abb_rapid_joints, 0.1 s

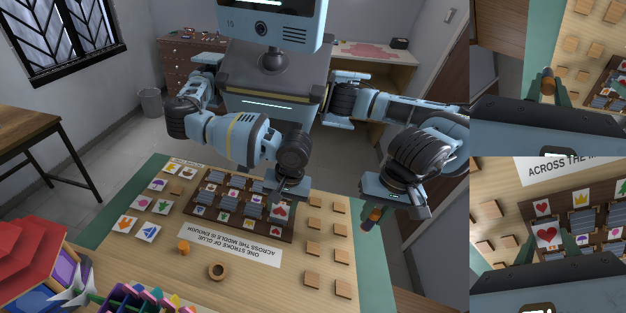R joints 125 -6 -89 78 -85 91 -96, 461 115 914, 0 0 -100, 0 -100 0, 49. L joints 138 65 -95 113 101 -96 49, 460 330 967, 0 0 -100, 0 -100 0, 24. Torso joints 355. Base. Camera 880 101 1434, -74 -22 -64, -30 95 2
T_ROB_R: MoveAbsJ [125.4,-6.0,-89.2,78.1,-85.4,91.4,-96.0], vmax, fine, tool0;
T_ROB_R: g_MoveTo 49.2;
T_ROB_L: MoveAbsJ [137.8,64.7,-95.0,113.1,100.8,-96.5,48.7], vmax, fine, tool0;
T_ROB_L: g_MoveTo 23.7;
Set_torso [354.9];
Set_base [0.0,0.0,0.0];

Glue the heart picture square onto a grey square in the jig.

T_ROB_R: MoveAbsJ [125.3,-5.9,-89.3,78.2,-85.6,91.2,-95.9], vmax, fine, tool0;
T_ROB_R: g_MoveTo 45.4;
T_ROB_L: MoveAbsJ [137.8,64.6,-95.0,113.0,100.9,-96.5,48.7], vmax, fine, tool0;
T_ROB_L: g_MoveTo 15.3;
Set_base [-0.2,-0.1,0.0];
